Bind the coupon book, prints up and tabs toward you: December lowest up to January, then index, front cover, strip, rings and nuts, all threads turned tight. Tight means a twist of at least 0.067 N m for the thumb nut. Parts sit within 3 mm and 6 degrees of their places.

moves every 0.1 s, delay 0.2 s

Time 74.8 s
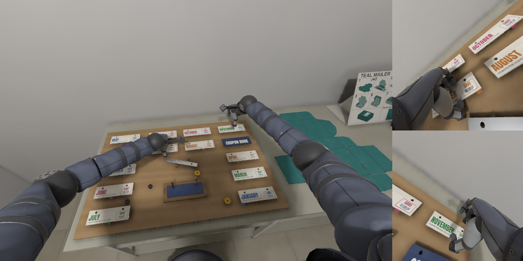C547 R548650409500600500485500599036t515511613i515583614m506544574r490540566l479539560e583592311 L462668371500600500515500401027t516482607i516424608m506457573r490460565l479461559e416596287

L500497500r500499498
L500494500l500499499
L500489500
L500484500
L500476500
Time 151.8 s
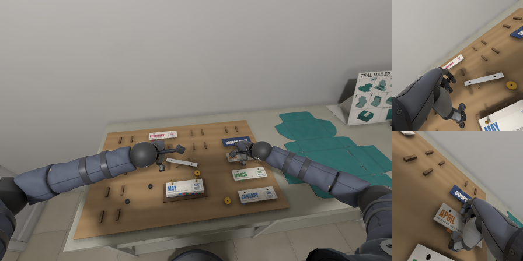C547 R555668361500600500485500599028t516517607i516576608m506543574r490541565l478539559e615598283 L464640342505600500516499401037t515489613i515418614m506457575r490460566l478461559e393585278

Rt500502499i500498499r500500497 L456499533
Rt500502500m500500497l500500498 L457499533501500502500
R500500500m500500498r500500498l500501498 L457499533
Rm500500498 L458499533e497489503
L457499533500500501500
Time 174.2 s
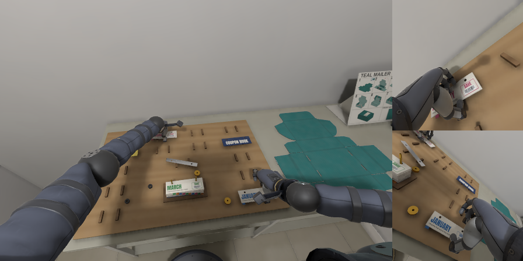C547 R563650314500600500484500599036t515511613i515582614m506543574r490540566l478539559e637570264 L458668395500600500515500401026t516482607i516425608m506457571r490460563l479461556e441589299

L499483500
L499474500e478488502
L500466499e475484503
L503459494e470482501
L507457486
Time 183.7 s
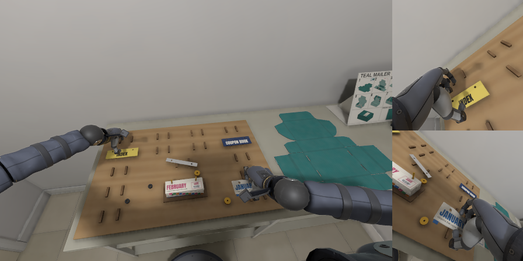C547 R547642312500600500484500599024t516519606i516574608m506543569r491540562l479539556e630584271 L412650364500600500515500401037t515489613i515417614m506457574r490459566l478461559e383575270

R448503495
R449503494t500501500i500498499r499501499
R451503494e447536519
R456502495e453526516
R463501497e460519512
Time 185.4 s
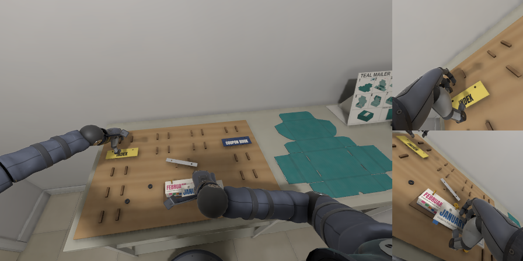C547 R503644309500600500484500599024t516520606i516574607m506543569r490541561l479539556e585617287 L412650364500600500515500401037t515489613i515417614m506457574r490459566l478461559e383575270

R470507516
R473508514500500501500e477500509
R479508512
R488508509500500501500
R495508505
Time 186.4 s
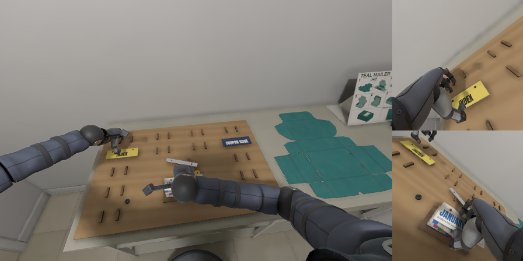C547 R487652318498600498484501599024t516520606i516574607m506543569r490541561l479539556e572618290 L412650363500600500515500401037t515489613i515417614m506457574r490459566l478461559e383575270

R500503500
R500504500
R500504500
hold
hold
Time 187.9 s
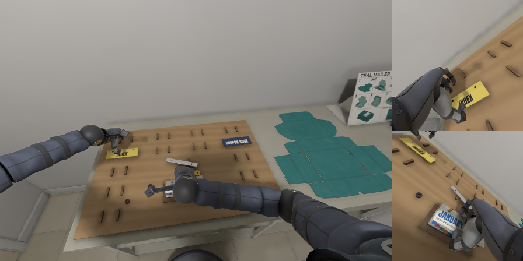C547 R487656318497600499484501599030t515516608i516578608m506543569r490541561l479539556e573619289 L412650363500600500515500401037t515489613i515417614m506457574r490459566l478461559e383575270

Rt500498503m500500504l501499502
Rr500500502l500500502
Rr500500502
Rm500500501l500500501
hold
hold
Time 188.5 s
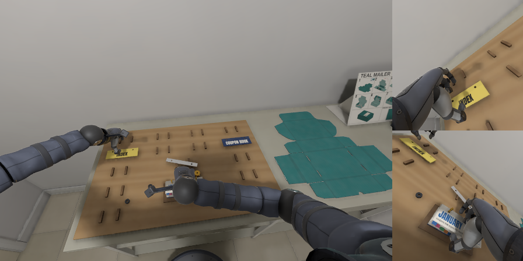C547 R487656318497600498484501599036t515512613i515583614m506543574r490540565l478539559e573619289 L412650363500600500515500401037t515489613i515417614m506457574r490459566l478461559e383575270

R500492500 L500505500
R501483500 L500512500
R502472502 L500519499
R506468506e502491513 L500523499
R518476518 L501525500
R531489530 L500524500
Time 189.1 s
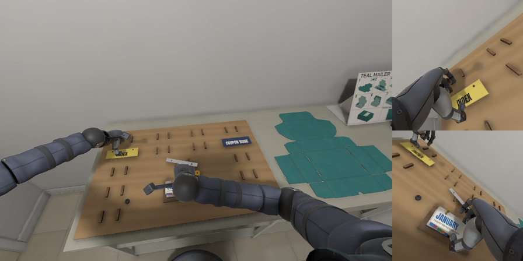C547 R487647319497600499484501599036t515512613i515583614m506543574r490540566l478539559e572617292 L412656363500600500515500401037t515489613i515417614m506457574r490459566l478461559e385578271

R538499537 L501519500
R539503538 L501513500t501496495i501504494
R539505538e534483501 L501507500t501495494i501505493
R538505538501500499500 L500505500t501495495i501505495
R539505538 L499505500t500496498i500504499
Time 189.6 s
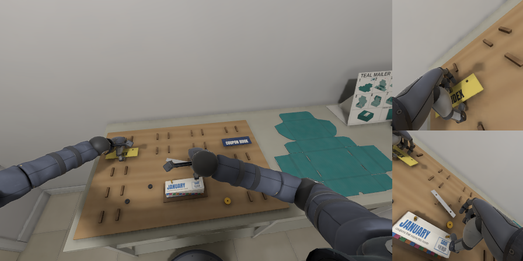C547 R504643335497600498484501599036t515512613i515583614m506543574r490540566l478539559e589609294 L412666363500600500515500401034t515487610i516420611m506457574r490459566l478461559e388583272

R539506538 L500504500t500496499i500504500
R539505539 L500502500t500498499i500502499m500500499
R539505538501500499500 Lt500499500m500500497r500500498l501500498
R539505538 Lt500498499i500503499r500500497
R538506538e513485503 Lm500500497
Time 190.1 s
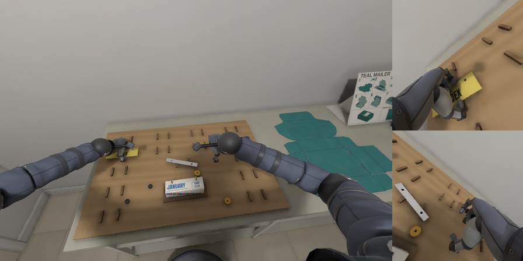C547 R524646357498600499484501599036t515512613i515583614m506543574r490540566l478539559e601602294 L412668363500600500515500401027t516482607i516424607m506457574r490459566l478461559e388584272

R538506538 Lm500500498r500500498l500499498
R537505536 Lm500500498
R533504532
R528504527501500499500
R521503521
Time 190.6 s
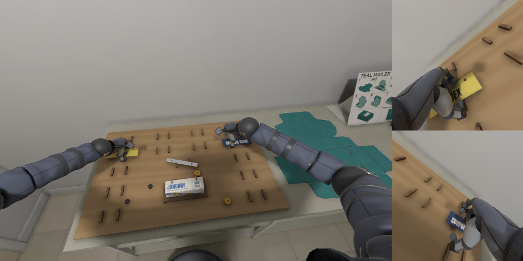C547 R544649377499600499484501599036t515512613i515583614m506543574r490540566l478539559e605596296 L412668363500600500515500401026t516482606i516425607m506457570r490459562l479460556e388584272

R514502514
R506500507
hold
hold
R500500499
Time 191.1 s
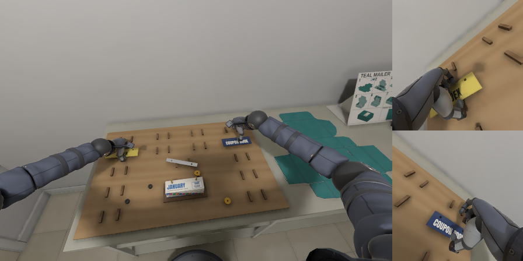C547 R552650385500600500484500599036t515512613i515583614m506543574r490540566l478539559e605594297 L412668363500600500515500401026t516482606i516425607m506457570r490459562l479460556e388584272

hold
hold
L500498500
L500494500
L500488500e496491501
L500483499
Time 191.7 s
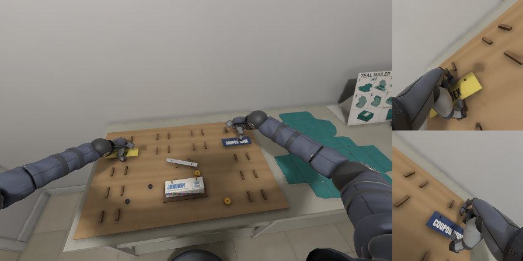C547 R552650385500600500484500599036t515512613i515583614m506543574r490540566l478539559e605594297 L412668363500600500515500401026t516482606i516425607m506457570r490459562l479460556e388583272

L500473499
L502464499499500500500
L507457496
L515456490
L528466483e492486496
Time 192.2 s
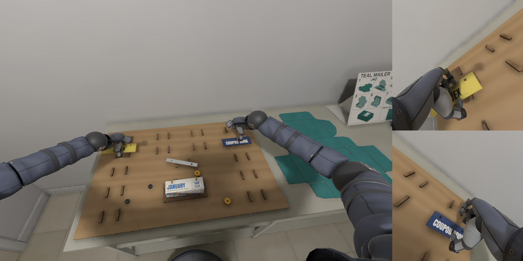C547 R552651385500600500484500599036t515512613i515583614m506543574r490540566l478539559e605594297 L412656363500600500515500401026t516482606i516425607m506457570r490459562l479460556e385578271

L539480477
L545493473
L547500472
L547502472500500500500
L547503472e511510510
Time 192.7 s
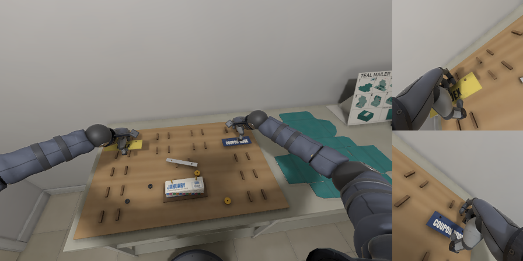C547 R552650385500600500484500599036t515512613i515583614m506543574r490540566l478539559e605594297 L431642353500600500515500401026t516481606i516425607m506457570r490459562l479460556e382574270

L546502472e514510513
L547502472e517513514
L547503472e521516515
L545502473500499500500e524516516
L540502475e523514515
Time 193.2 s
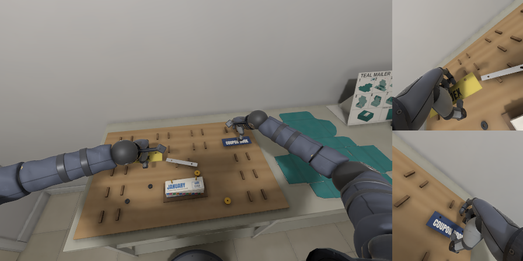C547 R552650385500600500484500599036t515512613i515583614m506543574r490540566l478539559e605594297 L456643338500600500516500401026t516481606i516425607m506457570r490459562l479460556e390581276

L533501480
L524501485
L517501489
L509501494
hold
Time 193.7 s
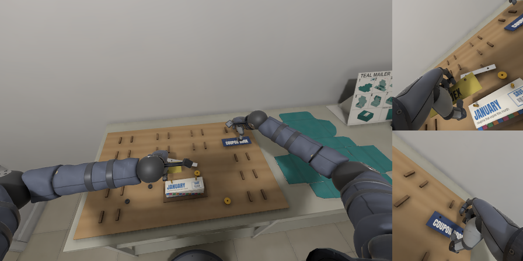C547 R552651385500600500484500599036t515512613i515583614m506543574r490540566l478539559e605594297 L474644328500600500517500401026t516481606i516425607m506457570r490459562l479460556e400587282

hold
hold
L507501497
L515503493499500499500
L525506488499500498500
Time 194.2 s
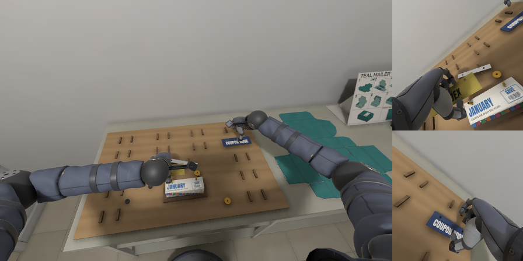C547 R552650385500600500484500599036t515512613i515583614m506543574r490540566l478539559e605594297 L476644327500600500517500401026t516481606i516425607m506457570r490459562l479460556e402588283

L532507485500500497500e523513508
L535508483500500497500
L531508485499500498500
L520510491
L509511497500500499500
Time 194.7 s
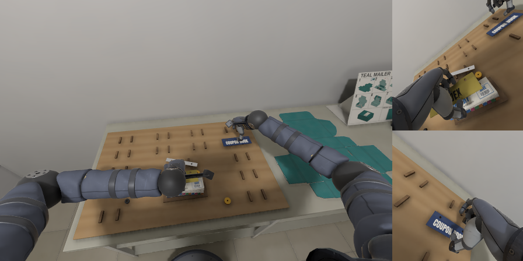C547 R552650385500600500484500599036t515512613i515583614m506543574r490540566l478539559e605594297 L492648320504600499516498401026t516481606i516425607m506457570r490459562l479460556e413595286

L502508499
L500504501
L500503501
L500503500
L500503499
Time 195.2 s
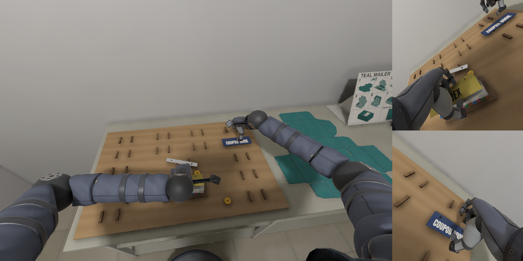C547 R552650385500600500484500599036t515512613i515583614m506543574r490540566l478539559e605594297 L495651319505600499516498401026t516481606i516425607m506457570r490459562l479460556e416597286

L500504500
L500505500
L500504500
L500503500
L500501500
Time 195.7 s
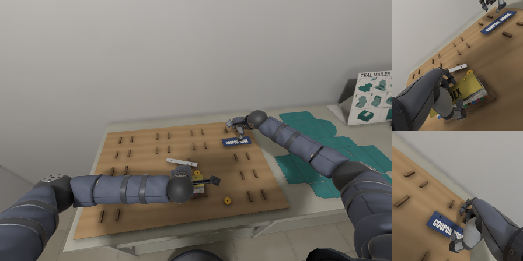C547 R552650385500600500484500599036t515512613i515583614m506543574r490540566l478539559e605594297 L495653319505600499516498401026t516481606i516425607m506457570r490459562l479460556e416598285

hold
hold
L499501500i500501500
L500502500500500499500t501500500i500501500
L500502500t500502501i500499500
L500501500t499503502i499497500
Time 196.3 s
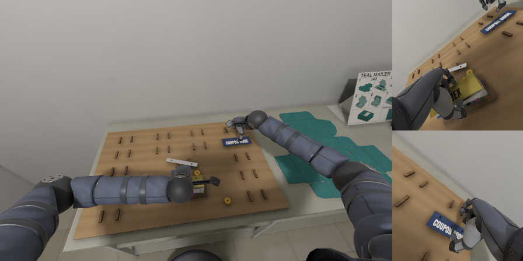C547 R552650385500600500484500599036t515512613i515583614m506543574r490540566l478539559e605594297 L495654319506600499516498401026t516482606i516424608m506457570r490459562l479460556e415599285

Lt498504504i499496503
Lt499504505i499494506m500500501r500500501l500500501
Lt499503503m500500503r500500502l500500502
Lt500503503m500500504
Lt500502501r500500502l500500502
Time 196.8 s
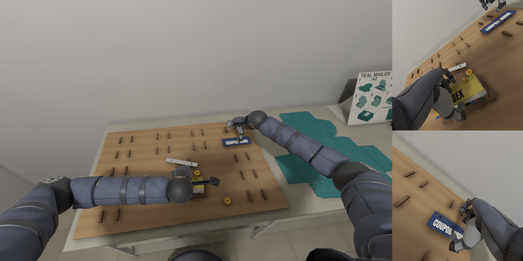C547 R552650385500600500484500599036t515512613i515583614m506543574r490540566l478539559e605594297 L495654319506600499516498401035t515487612i515418613m506457571r491460563l479460557e415599285

Lr500500502
Lm500500501
Ll500501501
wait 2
R500506500 L500492500e499494504
R500512500 L499484500t501496495i501504494
R500519500500501500500 L497475501t502488494i502512494
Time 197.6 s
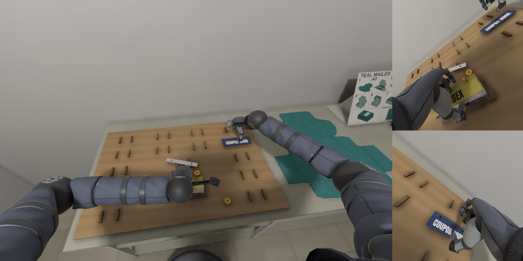C547 R552650385500600500484500599036t515512613i515583614m506543574r490540566l478539559e605595297 L495654319506600499516498401037t515489613i515417614m506457574r491460566l478461559e415598285

R500523500 L492470502500501500500t502488495i502512495
R500525499 L477474507500503501500t500498500i500500499
R499523499 L461484511500505501500t500499499i500501499m500500498r500500499l501500499e461476491
R499518500 L452492514500506501500t500499499i500502500m500499500r500500501l501500500e453474483
R499513500t501503495i501496494 L449497515500507501500m500500501e454476477
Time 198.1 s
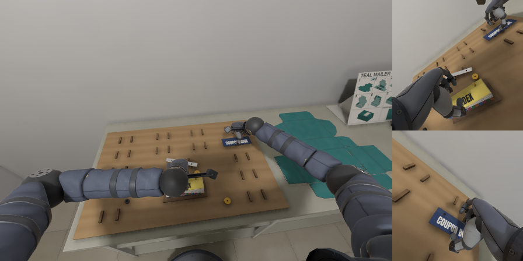C547 R552662385500600500485500599036t515512613i515583614m506543574r490540566l478539559e601599296 L488642321505600499514498401023t517479608i517426608m506457574r491460566l478461559e405590285

R500508500t501505494i501495494 L449499515500507501500i500501500l500500501e457478473
R501506499i501495495 L450499515501507501500t500498499i500501499m500500499r499500499l500500499e462479471
R501504500t500503497i500495498 L450499516501506501500t500498500i500501500m499500500r499500500l500500501e466478471
R500504500t500504499i500496500 L450499516500506501500t500499500i500502500m500500499r500500499l500500499
Rt500502500i500499500 L450500515500506501500i500502500m500500498r500500498l500500498
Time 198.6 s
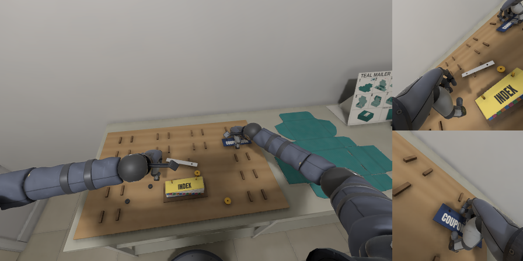C547 R552667385500600500485500599029t516516607i516578608m506543574r490540566l478539559e600601296 L461640328503600499501499400019t517476606i517429607m506456574r490460566l479461559e384578271

Rt500502500i500499500m500500498r500500498l501500499 L450499516501507501500i500501500m501500500r501500500l501500500
Ri500499499m500500497r500500497l501501498 L450499515501507501500i500499500m500500501r500500501l500500501
Rt501503499i500497499 L452499515501506501500i500499500
Rm500500497r500501498l500501498 L458500513500505501500
L465499511500504501500e493487490
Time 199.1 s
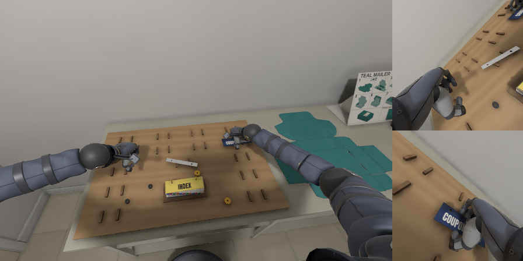C547 R552668385500600500485500599027t516517607i516577608m506543572r490540564l479539558e600601296 L434640336501600500489500401017t517476606i517431607m506457574r490460566l479461559e374569257

L474499508501503501500
L482500505501502500500
L491500502500501500500
hold
L500500500
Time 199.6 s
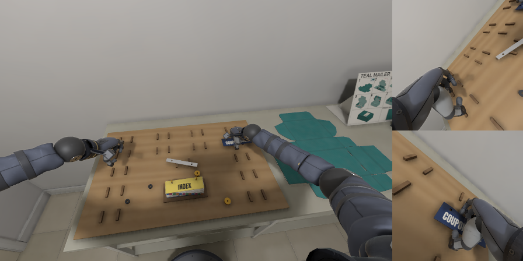C547 R552668385500600500485500599026t516518607i516576607m506543570r490541562l478540556e600601296 L420640340500600500483500401018t517476606i517430607m506457574r490460566l478461559e372565253

hold
hold
R500498500
R500494500
R500488500
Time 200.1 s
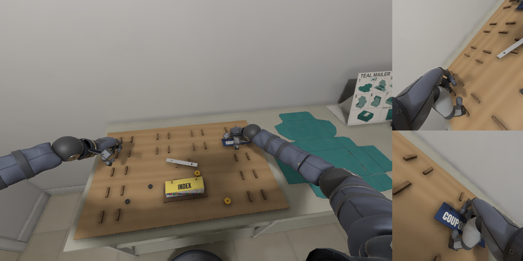C547 R552668385500600500485500599026t516518607i516576607m506543570r490541562l478540556e600601296 L419640340500600500483500401018t517476606i517430607m506457574r490460566l478461559e372565253

R501482500
R501473500
R499464499
R494457494e513484503
R488456487
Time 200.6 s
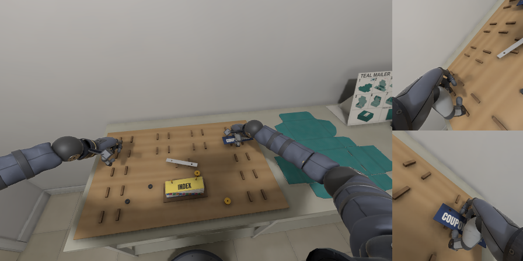C547 R552659385500600500485500599026t516518607i516576608m506543570r490541562l478540556e603597296 L419640340500600500483500401018t517476606i517430607m506457574r490460566l478461559e372565253

R478466476
R468480466
R463493461
R462499461
R463502461
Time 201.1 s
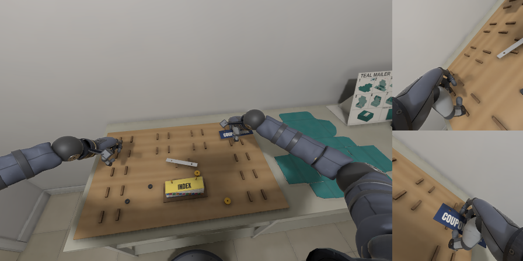C547 R541642373500600501485499599026t516518607i516576608m506543570r490541562l478540556e606595296 L419640340500600500483500401018t517476606i517430607m506457574r490460566l478461559e372565253

R463503460e488513499
R462503460500499500500e485513501
R462502460
R463502460
R464502462
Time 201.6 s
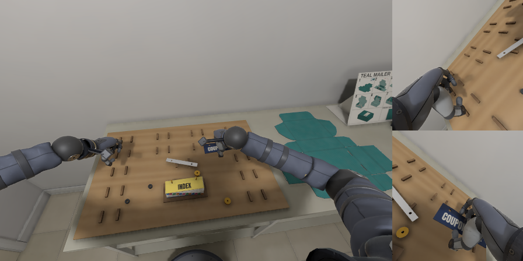C547 R522643352500600501484499599026t516518607i516576608m506543570r490541562l478540556e599603295 L419640340500600500483500401018t517476606i517430607m506457574r490460566l478461559e372565253

R468502466
R473501471499499500500
R480501478
R486501486
R493501493
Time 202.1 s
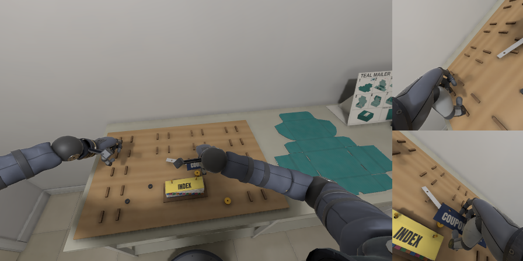C547 R505643333500600500483500599026t516518607i516576608m506543570r490541562l478540556e588611294 L419640340500600500483500401018t517476606i517430607m506457574r490460566l478461559e372565253

R498500498
hold
hold
R494501495500500501500e497500501
R487503489501500502500
R479505482501500504500
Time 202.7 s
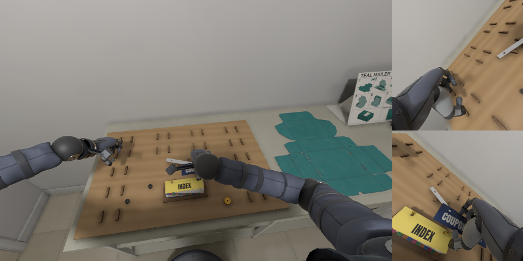C547 R503644330500600500483500599026t516518607i516576608m506543570r490541562l478540556e585612294 L419640340500600500483500401018t517476606i517430607m506457574r490460566l478461559e372565253

R474506477501500505500 L500500500
R472506475501500505500
R474507478501500505500
R483510487501500504500
R492511495
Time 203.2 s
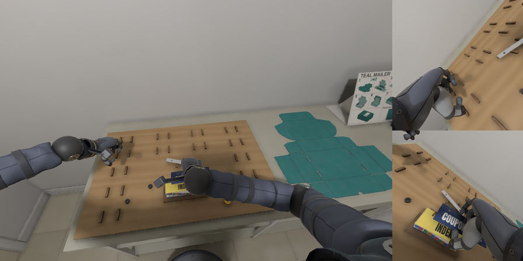C547 R490646320492600502484497599026t516518607i516576608m506543570r490541562l478540556e577618289 L419640340500600500483500401018t517476606i517430607m506457574r490460566l478461559e372565253

R497508499e500500500
R499505501
R501503501
R501503500
R500503500
